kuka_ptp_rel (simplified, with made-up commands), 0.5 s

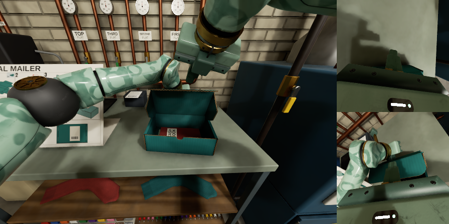R joints 152 23 -87 99 -124 98 57, 602 -26 1092, 71 18 -68, 0 -97 -25, 0. L joints 131 7 -98 58 -104 78 24, 748 -11 924, 43 -27 -86, -16 -96 22, 0. Torso joints 100. Base. Head 5 28. Camera 281 8 1154, 88 8 -47, 9 -100 0

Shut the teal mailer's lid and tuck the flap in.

R: PTP_REL {A1 -2.73, A2 2.79, A3 -0.59, A4 14.26, A5 -4.81, A6 0.37, A7 11.21}
R: GRIP(0.1)
L: PTP_REL {A1 0.58, A2 1.38, A3 -0.19, A4 3.63, A5 -0.71, A6 0.01, A7 2.86}
L: GRIP(0.2)
